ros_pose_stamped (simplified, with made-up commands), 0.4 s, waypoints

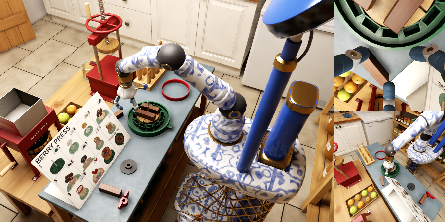R 550 20 128, 1 -2 -100, -15 99 -2, 58, tips 0 -37 146, 32 19 147, -32 18 146. Base. Camera -25 831 1164, 28 -62 -74, -91 -42 1
pose: {position: {x: 0.5501, y: 0.0205, z: 0.1279}, orientation: {x: -0.077, y: 0.997, z: -0.010, w: 0.003}}
gripper: {position: 0.0580}
thumb: {thumb_x: 0.0000, thumb_y: -0.0369, thumb_z: 0.1463}
index: {index_x: 0.0321, index_y: 0.0186, index_z: 0.1465}
middle: {middle_x: -0.0321, middle_y: 0.0183, middle_z: 0.1464}
base: {forward: 0.0000, left: 0.0000, turn_left: 0.000}

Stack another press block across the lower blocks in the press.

pose: {position: {x: 0.6432, y: 0.0390, z: 0.0751}, orientation: {x: -0.102, y: 0.995, z: -0.008, w: 0.005}}
gripper: {position: 0.0581}
thumb: {thumb_x: 0.0000, thumb_y: -0.0370, thumb_z: 0.1463}
index: {index_x: 0.0322, index_y: 0.0188, index_z: 0.1464}
middle: {middle_x: -0.0322, middle_y: 0.0184, middle_z: 0.1464}
base: {forward: 0.0000, left: 0.0001, turn_left: 0.000}
